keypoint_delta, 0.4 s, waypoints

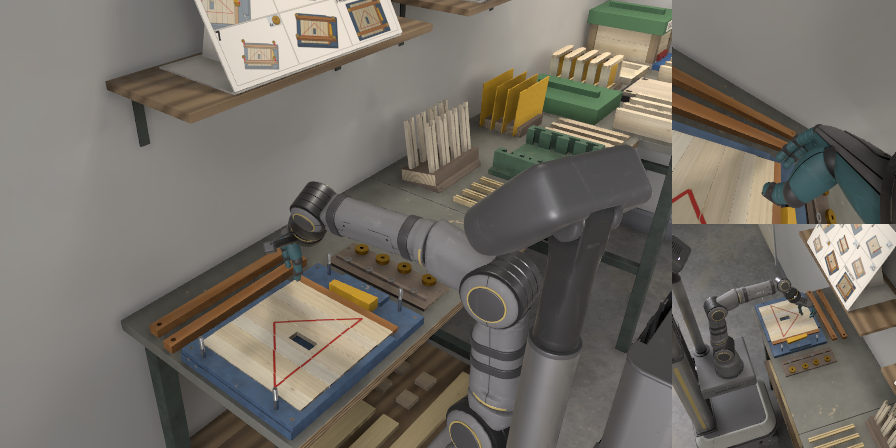R -83 706 974, 1 100 0, -34 0 94, 30, tips 13 18 104, 18 60 105, 3 60 105. Base. Camera 807, 0 53 85, 100 1 0

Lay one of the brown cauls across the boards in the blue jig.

R410513521510501515482501487t500500500i500500500m500500500
